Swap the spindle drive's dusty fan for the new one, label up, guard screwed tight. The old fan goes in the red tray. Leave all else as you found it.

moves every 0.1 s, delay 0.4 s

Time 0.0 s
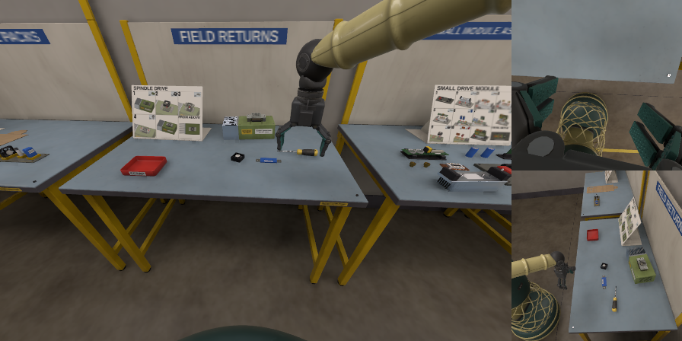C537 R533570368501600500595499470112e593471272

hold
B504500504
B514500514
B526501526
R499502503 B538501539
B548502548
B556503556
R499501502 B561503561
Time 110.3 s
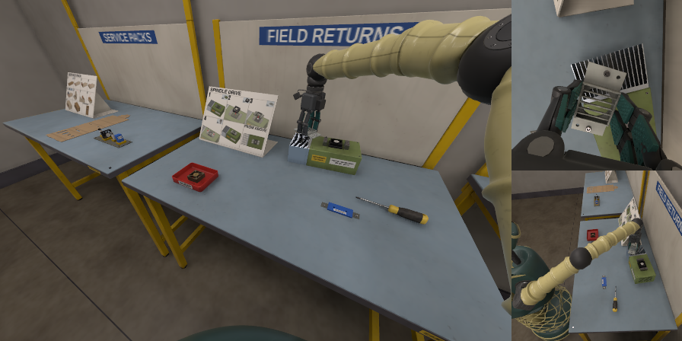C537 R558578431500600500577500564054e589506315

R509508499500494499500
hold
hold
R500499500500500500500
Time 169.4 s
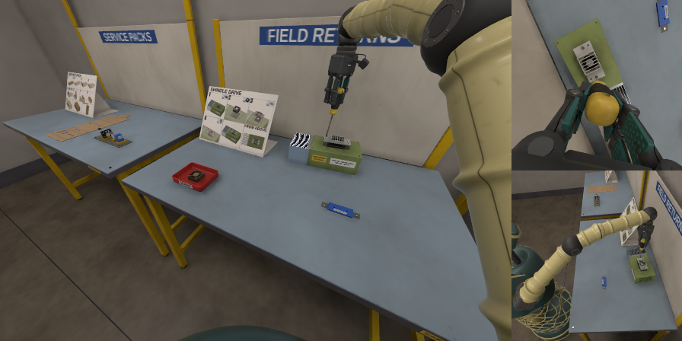C537 R577548433500600500416500446031e566498314

R500499496500445500500e519501497
R501500497500444500500e518502498
R501500497500444500500
R502499497500445500500
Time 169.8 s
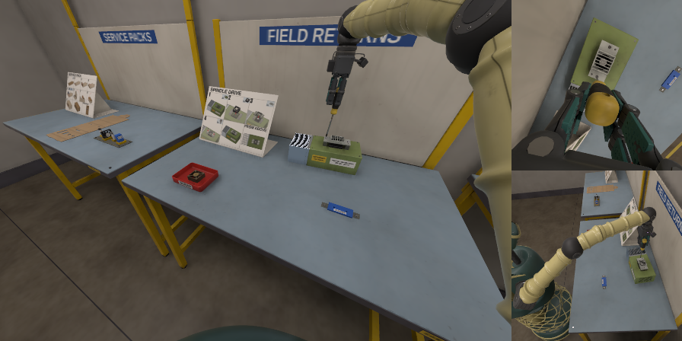C537 R576548432500600500484500401031e572496312

R503500497500446500500
R503500498500446500500e519506499
R503499499500447500500
R504499499500447500500
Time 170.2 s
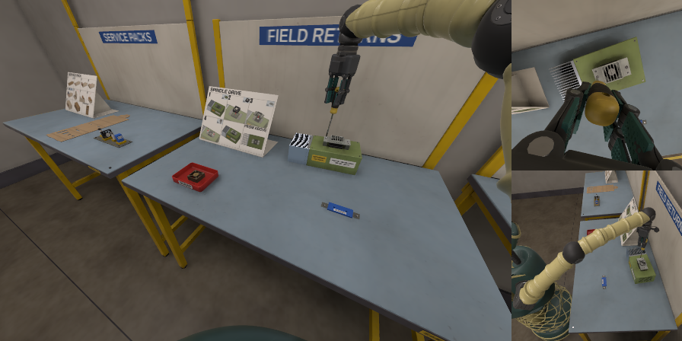C537 R576548431500600500563500422031e580497311

R503500500500447500500
R503500501500447500500e514511503
R503500502500447500500
R503500503501447501500
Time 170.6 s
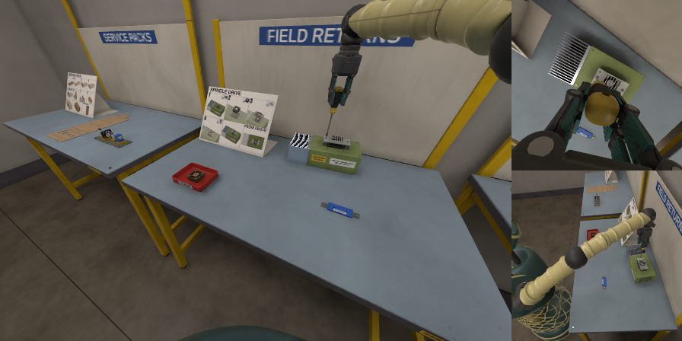C537 R578548430500600500600500492031e587499310

R502500503501447501500
R501499502500448500500
R500500503500449499500e506512506
R500500504501449500500
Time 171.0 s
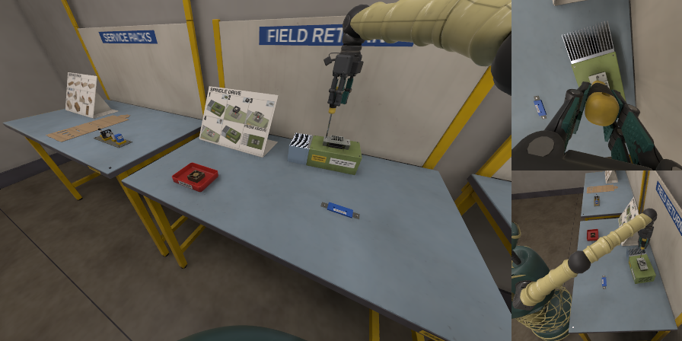C537 R579548431500600500574500567031e593503312

R501500503501450500500
R500500502500465500500
R498499501500485500500
hold
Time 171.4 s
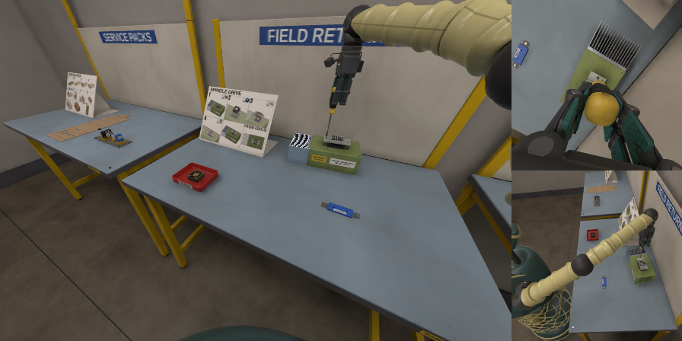C537 R580548432500600500505500600031e596508314

hold
R500505500500500500500
R500510500500503500500
R500508499500521500500
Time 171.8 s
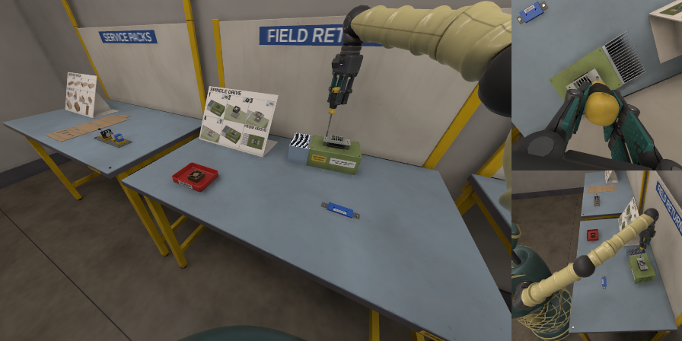C537 R580548433500600500464500593031e597511315

R500503498500541500500e499495497
R499503497499550499500
R499503497499553500500
R499503497499554500500
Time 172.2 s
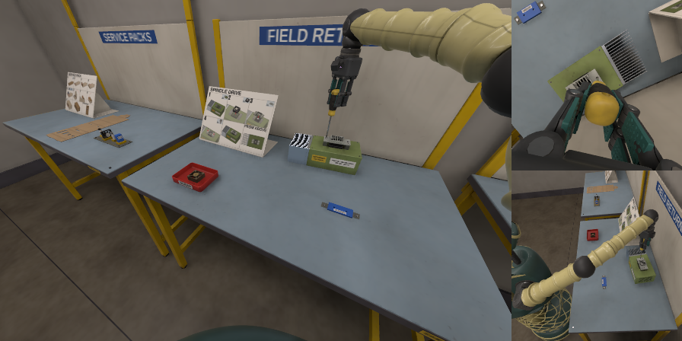C537 R580550433500600500470499595031e598511315

R498502498499554500500e492492497
R497502498498554499500
R496502498499554499500
R496502498499553499500
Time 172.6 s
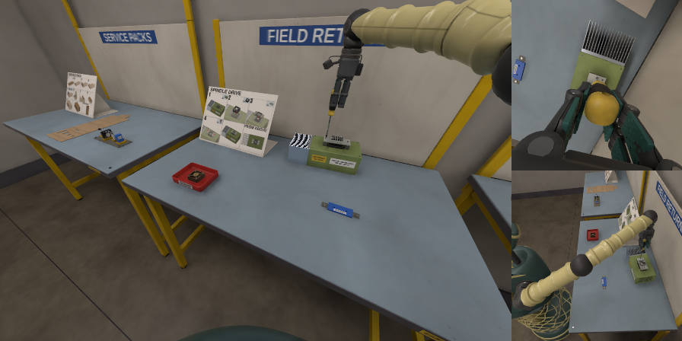C537 R580550432499600501543499590031e597507313

R496502499499553500500e487493500
R496502500498554500500e487495501
R496502501498554500500
R496502501499553500500
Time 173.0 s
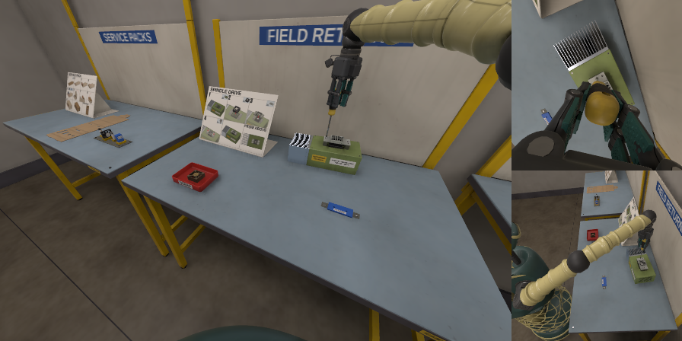C537 R579550431500600501595500531031e592502311

R496502501499554500500
R496502502499555501500
R497502503499556501500
R497502504499556500500e483501505
